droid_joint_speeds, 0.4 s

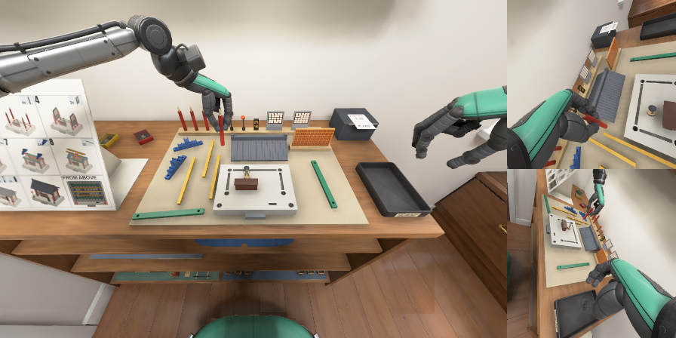R joints 148 98 -109 120 113 -80 -24, 419 -330 188, 2 1 -100, 64 77 2, 31, tips 15 24 124, 24 69 125, 6 70 125, -10 40 66, -21 39 60. L joints 114 42 -90 90 99 -64 5, 593 91 136, -12 0 -99, -71 70 9, 3, tips 15 -39 124, 24 -58 125, 6 -56 125, -10 -42 56, -22 -41 51. Torso joints 153. Base. Head 0 33. Camera 196 0 390, 68 0 -73, 0 -100 0

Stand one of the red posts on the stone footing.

[0.00, -0.01, 0.00, 0.00, 0.00, 0.01, 0.00, 0.68, 0.000, 0.000, 0.000, 0.000, 0.000, 0.000, 0.000, 0.000, 0.000, 0.000, 0.000, 0.000, 0.000, 0.000, 0.000, 0.07, 0.19, -0.08, 0.57, -0.05, 0.02, 0.43, 1.00, 0.000, 0.000, 0.000, 0.000, 0.000, 0.000, 0.000, 0.000, 0.000, 0.000, 0.000, 0.000, 0.000, 0.000, 0.000, 0.001, 0.000, 0.000, 0.000, 0.00, 0.00]
